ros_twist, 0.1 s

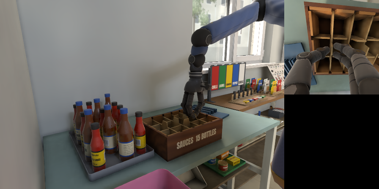R 591 8 109, -1 6 -100, -9 99 6, 9, tips 0 -17 176, 15 15 178, -15 15 178. Base. Camera -34 571 387, 89 -41 -21, -43 -90 -4

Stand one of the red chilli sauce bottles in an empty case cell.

twist: {linear: {x: -0.005, y: -0.001, z: 0.014}, angular: {x: 0.00, y: 0.00, z: 0.00}}
gripper: {position: 0.014}
thumb: {thumb_x: 0.000, thumb_y: 0.000, thumb_z: 0.000}
index: {index_x: 0.000, index_y: 0.000, index_z: 0.000}
middle: {middle_x: 0.000, middle_y: 0.000, middle_z: 0.000}
cmd_vel: {linear: {x: 0.000, y: 0.000}, angular: {z: 0.00}}
